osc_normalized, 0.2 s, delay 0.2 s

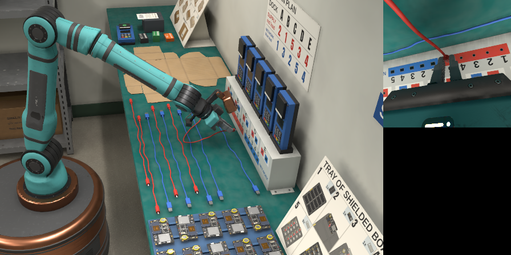R 789 -233 58, 74 -2 -67, 2 100 0, 11. Base. Camera 306 -1656 1098, 19 80 -57, 98 -21 3

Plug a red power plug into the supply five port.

[0.000, 0.000, 0.000, 0.000, 0.000, 0.000, 1.00, 0.000, 0.000, 0.000]
